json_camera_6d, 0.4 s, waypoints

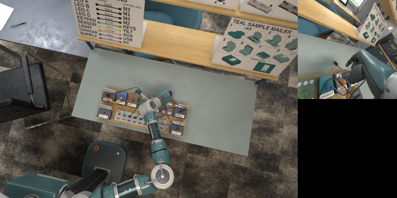R 81 -10 1131, 9 13 99, 74 -67 2, 12, tips 15 28 124, 15 65 125, 6 44 75, -10 41 66, -21 39 59. Base. Camera 2155, -1 -16 -99
{"arm": {"position": [0.081, -0.010, 1.131], "rotation": [-0.667, -0.727, 0.161, 0.739, -0.673, 0.022], "gripper": 0.012, "thumb": [0.015, 0.028, 0.124], "index": [0.015, 0.065, 0.125], "middle": [0.006, 0.044, 0.075], "ring": [-0.010, 0.041, 0.066], "little": [-0.021, 0.039, 0.059]}, "base": [0.000, 0.000, 0.000]}

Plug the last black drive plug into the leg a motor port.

{"arm": {"position": [0.147, -0.043, 1.178], "rotation": [-0.403, -0.887, -0.225, 0.906, -0.422, 0.039], "gripper": 0.012, "thumb": [0.015, 0.028, 0.124], "index": [0.015, 0.065, 0.125], "middle": [0.006, 0.044, 0.075], "ring": [-0.010, 0.041, 0.066], "little": [-0.021, 0.039, 0.059]}, "base": [0.000, 0.000, 0.000]}
